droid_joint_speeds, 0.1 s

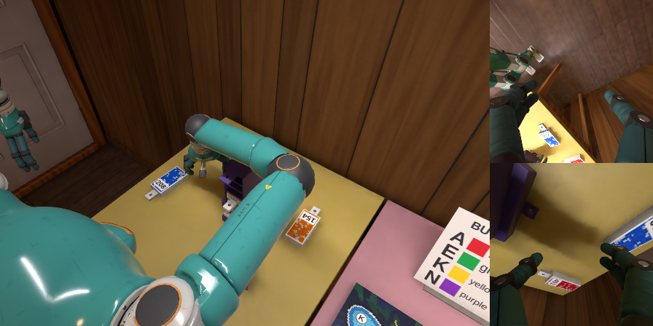R joints 109 35 -85 90 79 -67 -40, 544 44 71, 27 16 -95, -53 85 0, 88, tips 0 -53 146, 12 52 147, -12 52 147. L joints 86 135 -74 130 -67 73 62, 281 459 169, 3 -4 -100, 68 73 -1, 102, tips 0 60 146, 12 -59 147, -12 -59 147. Torso joints 429. Base. Camera -21 -403 832, 61 34 -72, 49 -87 0

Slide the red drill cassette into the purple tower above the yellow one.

[-0.02, 0.00, 0.00, -0.06, 0.02, 0.02, -0.06, 0.30, 0.000, 0.000, 0.000, 0.000, 0.000, 0.000, 0.000, 0.000, 0.000, -0.01, -0.07, 0.03, -0.02, -0.01, 0.03, 0.05, 0.19, 0.000, 0.000, 0.000, 0.000, 0.000, 0.000, 0.000, 0.000, 0.000, 0.000, 0.053, -0.018, 0.18]
